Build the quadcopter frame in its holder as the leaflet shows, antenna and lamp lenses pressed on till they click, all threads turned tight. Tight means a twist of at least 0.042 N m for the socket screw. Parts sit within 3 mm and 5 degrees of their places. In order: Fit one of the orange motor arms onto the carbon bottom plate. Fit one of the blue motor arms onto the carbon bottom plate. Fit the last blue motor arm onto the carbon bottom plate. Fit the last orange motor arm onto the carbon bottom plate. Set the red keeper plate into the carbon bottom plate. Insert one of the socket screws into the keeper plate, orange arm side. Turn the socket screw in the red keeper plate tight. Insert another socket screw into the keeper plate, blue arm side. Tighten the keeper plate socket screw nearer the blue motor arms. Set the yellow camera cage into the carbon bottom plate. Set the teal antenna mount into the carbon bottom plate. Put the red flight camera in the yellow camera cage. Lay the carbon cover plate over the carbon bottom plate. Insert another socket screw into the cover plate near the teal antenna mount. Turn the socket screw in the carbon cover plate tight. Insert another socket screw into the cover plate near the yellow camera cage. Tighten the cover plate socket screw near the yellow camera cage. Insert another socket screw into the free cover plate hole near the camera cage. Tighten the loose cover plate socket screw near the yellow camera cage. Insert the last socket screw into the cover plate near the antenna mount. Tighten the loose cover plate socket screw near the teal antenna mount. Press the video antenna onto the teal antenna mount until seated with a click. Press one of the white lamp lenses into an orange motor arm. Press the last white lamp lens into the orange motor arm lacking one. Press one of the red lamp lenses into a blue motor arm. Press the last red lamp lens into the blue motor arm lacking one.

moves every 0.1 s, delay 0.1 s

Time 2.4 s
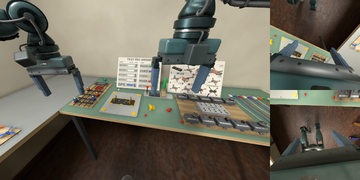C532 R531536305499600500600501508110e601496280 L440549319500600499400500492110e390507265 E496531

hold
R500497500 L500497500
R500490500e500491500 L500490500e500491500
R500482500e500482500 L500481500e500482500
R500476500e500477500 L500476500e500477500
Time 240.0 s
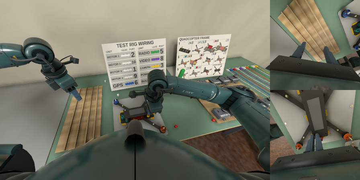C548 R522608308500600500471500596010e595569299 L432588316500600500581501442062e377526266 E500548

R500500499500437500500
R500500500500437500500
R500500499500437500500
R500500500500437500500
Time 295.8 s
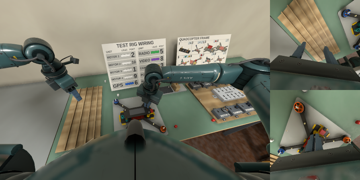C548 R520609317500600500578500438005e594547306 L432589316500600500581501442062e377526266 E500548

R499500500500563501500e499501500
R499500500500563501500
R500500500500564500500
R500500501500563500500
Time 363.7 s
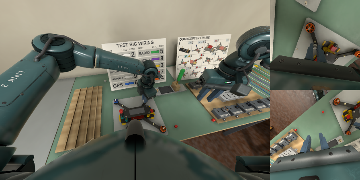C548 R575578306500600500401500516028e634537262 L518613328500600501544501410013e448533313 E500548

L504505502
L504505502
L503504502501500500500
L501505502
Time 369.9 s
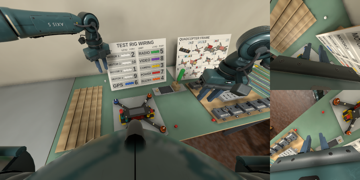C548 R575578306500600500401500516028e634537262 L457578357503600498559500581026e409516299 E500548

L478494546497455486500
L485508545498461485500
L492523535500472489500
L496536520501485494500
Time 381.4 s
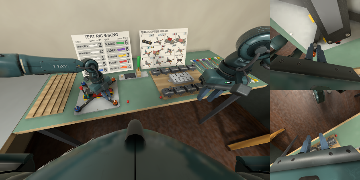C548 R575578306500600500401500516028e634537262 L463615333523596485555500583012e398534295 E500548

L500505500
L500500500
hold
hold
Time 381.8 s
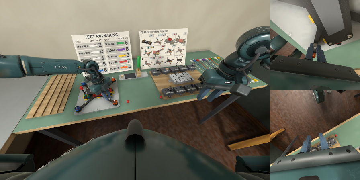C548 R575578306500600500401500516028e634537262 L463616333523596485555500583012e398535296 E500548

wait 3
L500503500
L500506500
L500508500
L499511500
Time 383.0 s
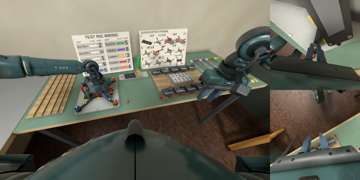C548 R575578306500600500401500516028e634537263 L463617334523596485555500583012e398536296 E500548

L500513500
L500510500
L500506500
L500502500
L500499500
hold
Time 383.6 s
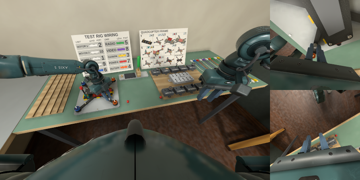C548 R575578306500600500401500516028e634537262 L463616333523596485555500583012e398535296 E500548

hold
hold
L500499500500500500510
L500499500500500500509
hold
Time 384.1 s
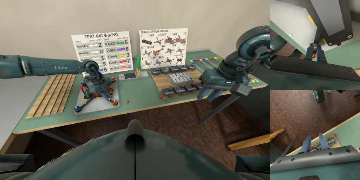C548 R575578306500600500401500516028e634537262 L463616333523596485555500583019e398535296 E500548

hold
L500497500
L500491500
L503484500501501501500
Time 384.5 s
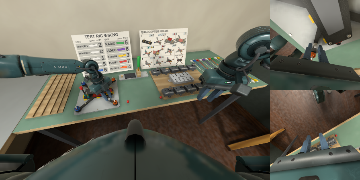C548 R575578306500600500401500516028e634537262 L463615333523596485555500583021e398535295 E500548

L509477499502504502500
L524476498504510505504
L544484497507518509500
L558493497510523512500
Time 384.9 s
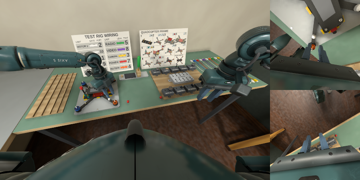C548 R575578306500600500401500516028e634537262 L470606333517598487563499578025e400530297 E500548

L561499498512524511500e564485528
L547507498510519508500
L525518499506511504500
L508520500
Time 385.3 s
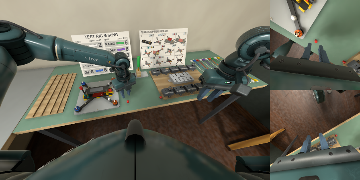C548 R575578306500600500401500516028e634537262 L491608331500600499584500555025e424525308 E500548

L501512500
hold
hold
hold
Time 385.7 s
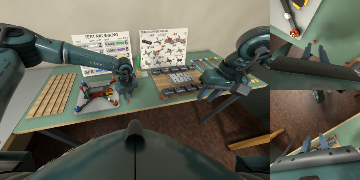C548 R575578306500600500401500516028e634537262 L492612331500600500584500554025e427527309 E500548

hold
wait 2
L500507500
L500513500
L499517500
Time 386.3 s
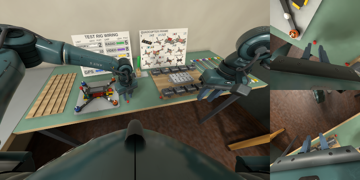C548 R575578306500600500401500516028e634537262 L492613331500600500584500554025e427528309 E500548

L499517500
L499516500
L500513500
L500507500
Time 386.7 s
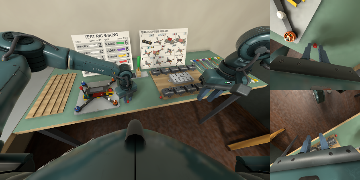C548 R575578306500600500401500516028e634537262 L492620331500600500584500554025e428532310 E500548

hold
hold
L500500500500500500474
hold
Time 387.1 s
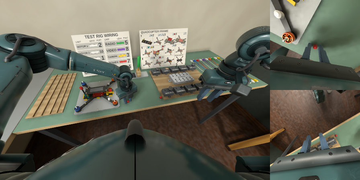C548 R575578306500600500401500516028e634537262 L492621331500600500584500554025e428533310 E500548

hold
hold
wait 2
L500496500
L500491500
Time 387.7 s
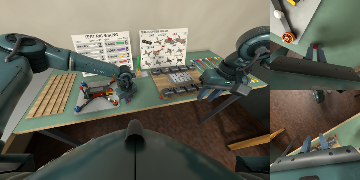C548 R575578306500600500401500516028e634537262 L492621331500600500584500554013e428533310 E500548

L500479500
L498469501500499500500
L485461507500495500500
L470462512500489500500
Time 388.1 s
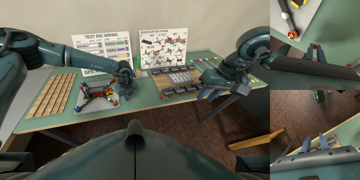C548 R575578306500600500401500516028e634537262 L492613332500600500584500554013e426529309 E500548

L454474519500484500500
L445490523500481500500e465493483
L440499526499479500500
L439500526500478501500
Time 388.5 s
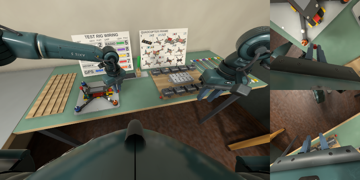C548 R575578306500600500401500516028e634537262 L475603338501600500571499570013e413523303 E500548

L439501525500479501500
L440500525500479500500
L440500525500479500500
L442501525500479500500
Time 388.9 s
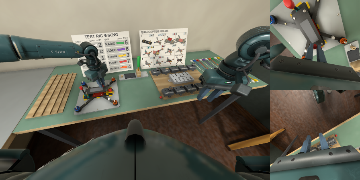C548 R575578306500600500401500516028e634537262 L450602349500600500546500589013e401525296 E500548

L446506523500481501500
L452513520500483501500
L470521512501490501500
L488523506501496500500e502508503
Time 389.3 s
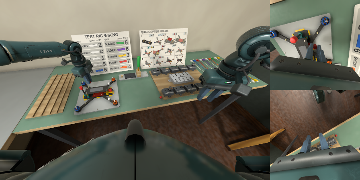C548 R575578306500600500401500516028e634537262 L427605358500600499520501598013e396529293 E500548

L498516502
hold
hold
hold
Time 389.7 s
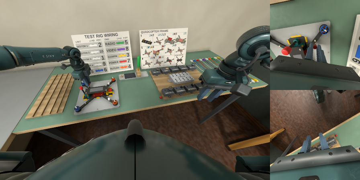C548 R575578306500600500401500516028e634537262 L424611360500600500516500599013e397531294 E500548

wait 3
L499501500
L498503500
L497505500
L496505500
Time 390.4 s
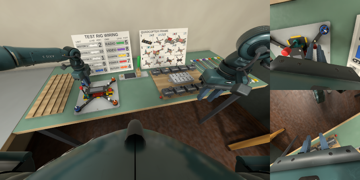C548 R575578306500600500401500516028e634537262 L424612360500600500517500599013e397531294 E500548

L496505500
L496504500
L496504500
L496505501
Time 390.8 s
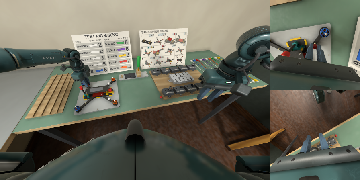C548 R575578306500600500401500516028e634537262 L422614360500600500517500599013e397532294 E500548

L498506501
L500506500
L500506500
L500506500
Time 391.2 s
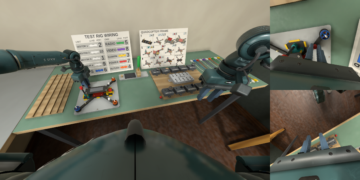C548 R575578306500600500401500516028e634537262 L421616360500600500517500599013e397533294 E500548

L500504500
L500500500
hold
hold
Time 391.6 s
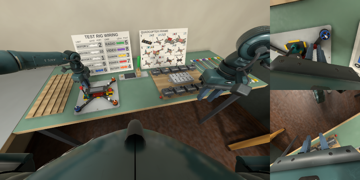C548 R575578306500600500401500516028e634537262 L421617360500600500517500599013e397534295 E500548

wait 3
L500504500
L500507500
L500510500
L500512500
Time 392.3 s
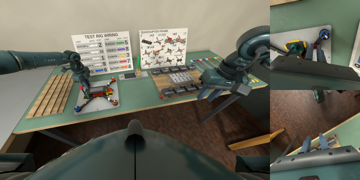C548 R575578306500600500401500516028e634537263 L421617361500600501517499599013e397534295 E500548

L500514500
L500515500
L500516500
hold
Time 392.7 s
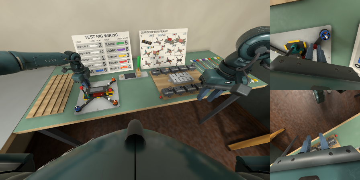C548 R575578306500600500401500516028e634538263 L421617361500600501517499599013e397535296 E500548

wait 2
L500512500
L500507500
L500503500
L500500500
L500499500
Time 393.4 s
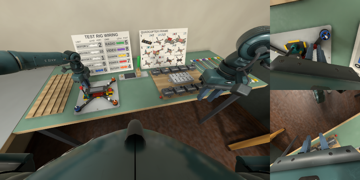C548 R575578306500600500401500516028e634537262 L421617360500600500517500599013e397534295 E500548

hold
hold
hold
L500499500500500500510
L500499500500500500508
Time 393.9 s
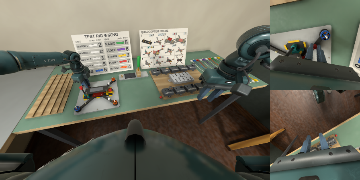C548 R575578306500600500401500516028e634537262 L421617360500600500517500599013e397534294 E500548

hold
hold
L501499500
L501494500
L501488500500501500500
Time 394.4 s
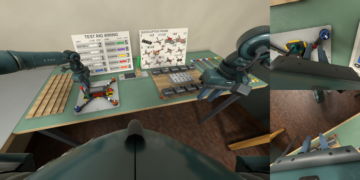C548 R575578306500600500401500516028e634537262 L421616360500600500517500599021e397534294 E500548

L502478499500502501500
L508471498500505501505
L528474496501517504500
L548484492502530506500
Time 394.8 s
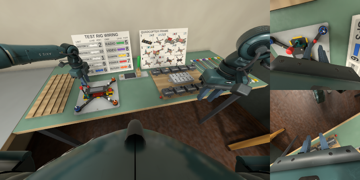C548 R575578306500600500401500516028e634537262 L424607360499600501522499597026e396530293 E500548

L561493490503538508500
L563498490505540508500e525487515
L564500491506540507500
L566500491506541505500
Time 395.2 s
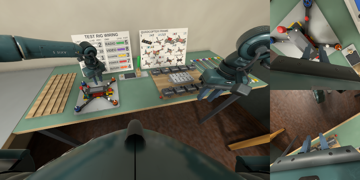C548 R575578306500600500401500516028e634537262 L448604356490599510569500572026e403525298 E500548

L567500491507541504500
L566500491508540503500
L567499491509540502500e530496512
L567499491508540501500e532497511
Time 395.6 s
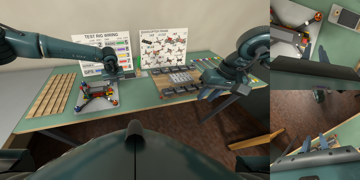C548 R575578306500600500401500516028e634537262 L476604352495597525598500522026e416523304 E500548

L568499490508541500500e531500510
L568500489508540498500e529504509
L569499489508540497500e528506508
L570499489508540496500e530510508
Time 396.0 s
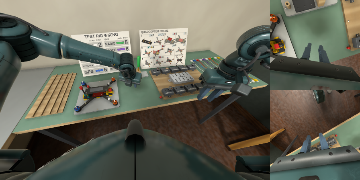C548 R575578306500600500401500516028e634537262 L504603348513593534593500464026e429522309 E500548

L571499488507540495500e529514507
L568500487506539494500e528518506
L565504486505538493500e527522505
L557508488504534493500
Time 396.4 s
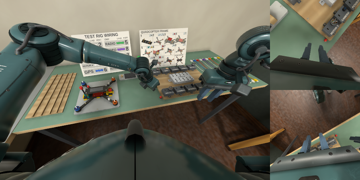C548 R575578306500600500401500516028e634537262 L533603343538588528559500420026e441528312 E500548

L537517492503522495500
L516523497501510497500
L503518500
hold
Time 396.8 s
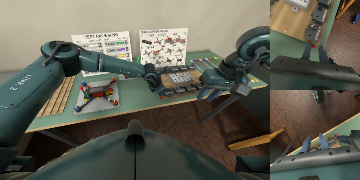C548 R575578306500600500401500516028e634537262 L546611340550585519535500406026e450539313 E500548

hold
hold
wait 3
L499506500
L499513500
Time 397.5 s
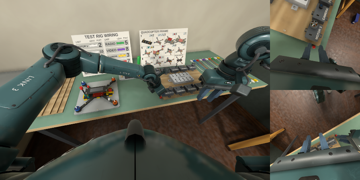C548 R575578306500600500401500516028e634537262 L546611340550585519535500406026e450539313 E500548

L500517500
L500516500
L500515500
L500513500
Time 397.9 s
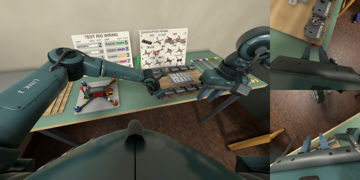C548 R575578306500600500401500516028e634537262 L546618340550585519535500406026e450543313 E500548

L500507500
hold
hold
L500500500500500500474
hold
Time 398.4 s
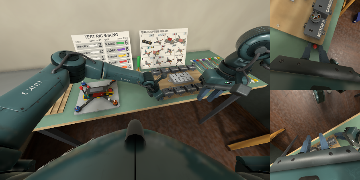C548 R575578306500600500401500516028e634537262 L546620340550585519535500406026e451545313 E500548

hold
hold
hold
hold
L500496500
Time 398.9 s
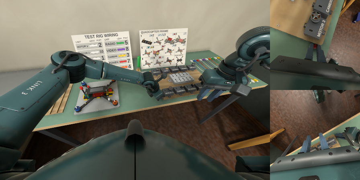C548 R575578306500600500401500516028e634537262 L546621340550585519535500406012e451545313 E500548

L500491500
L499480500
L495471499500498500500
L478468497500493500500e480470500
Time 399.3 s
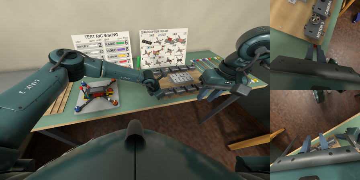C548 R575578306500600500401500516028e634537262 L546617340550585519535500406012e450543313 E500548

L459471495500487500500
L445482493500483500500
L438493492499481500500
L435498491499479500500
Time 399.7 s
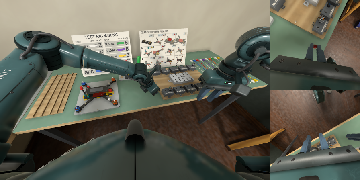C548 R575578306500600500401500516028e634537262 L531605338546585527550500413012e437531312 E500548

L434499491500479500500e449494484
L434499491500479501500e451496481
L435499491500480501500e450499477
L434499491499480500500e452501473
